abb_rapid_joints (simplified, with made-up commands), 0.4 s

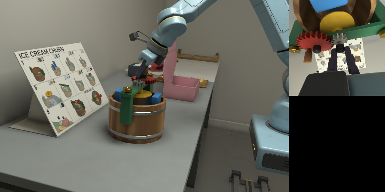R joints 6 27 33 109 -63 35 -125, 588 150 217, 47 0 -88, 0 100 0, 18. Torso joints 516. Base. Camera 320 1040 407, 26 -92 -28, -95 -29 7
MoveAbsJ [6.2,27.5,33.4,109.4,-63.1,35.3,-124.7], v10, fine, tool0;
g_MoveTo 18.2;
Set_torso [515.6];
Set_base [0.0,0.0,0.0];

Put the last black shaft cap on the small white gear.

MoveAbsJ [5.5,28.1,32.5,109.8,-64.1,34.4,-123.1], v30, fine, tool0;
g_MoveTo 8.6;
Set_base [0.0,0.2,0.0];
